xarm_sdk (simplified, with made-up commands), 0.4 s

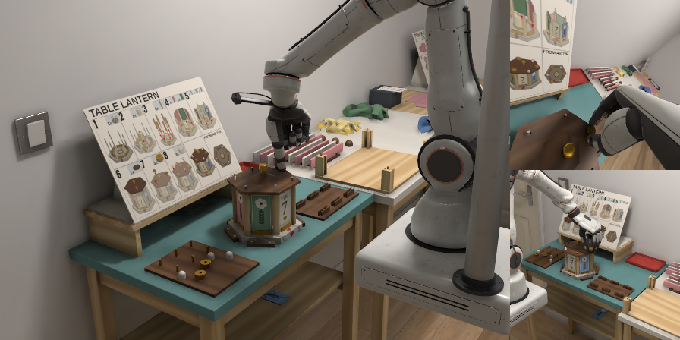R 544 -66 169, 0 0 -100, 51 -86 0, 5, tips 15 48 177, 28 87 178, 9 63 99, -14 58 89, -30 57 80. Base. Camera -338 1160 720, 58 -73 -35, -79 -61 -3
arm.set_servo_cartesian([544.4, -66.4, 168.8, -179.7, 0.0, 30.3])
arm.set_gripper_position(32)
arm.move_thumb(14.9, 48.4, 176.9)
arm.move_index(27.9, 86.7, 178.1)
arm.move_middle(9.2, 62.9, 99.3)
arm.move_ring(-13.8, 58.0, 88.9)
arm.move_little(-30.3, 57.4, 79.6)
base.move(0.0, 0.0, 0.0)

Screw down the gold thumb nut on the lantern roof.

arm.set_servo_cartesian([544.9, -65.8, 168.3, -179.7, 0.0, 30.3])
arm.set_gripper_position(53)
arm.move_thumb(21.4, 44.6, 175.9)
arm.move_index(21.5, 90.5, 177.1)
arm.move_middle(9.2, 62.8, 98.4)
arm.move_little(-29.9, 57.5, 79.8)
